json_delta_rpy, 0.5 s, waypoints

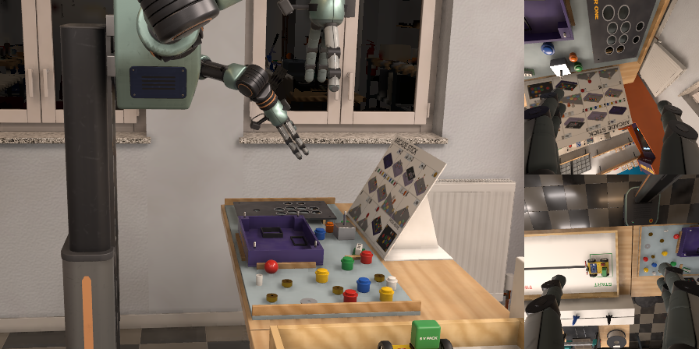R 329 -399 534, 0 0 -100, 0 100 0, 126, tips 0 -75 146, 12 74 147, -12 74 147. L 435 409 275, 61 27 -75, -2 94 33, 126, tips 0 75 145, 12 -74 147, -12 -74 147. Base. Camera 69 -1576 649, 13 96 -23, 99 -13 2

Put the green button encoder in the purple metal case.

{"right": {"position": {"x": 0.6, "y": 0.2, "z": 0.0}}, "left": {"position": {"x": -29.4, "y": 28.7, "z": -33.3}, "rotation": {"roll": -22.1, "pitch": 7.5, "yaw": 45.9}}, "base": {"forward": 0.0, "left": -0.1, "turn_left": 0.0}}
